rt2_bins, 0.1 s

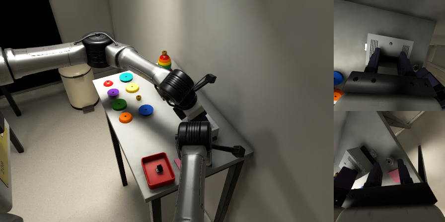R 588 -172 52, 36 22 -91, -42 -83 -37, 40. L 635 -49 80, 47 1 -88, 1 -100 0, 43. Base. Camera 299 -545 684, 30 65 -70, 91 -42 -1

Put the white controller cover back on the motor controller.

0 128 128 128 128 128 128 147 128 128 125 128 128 128 164 128 128 128
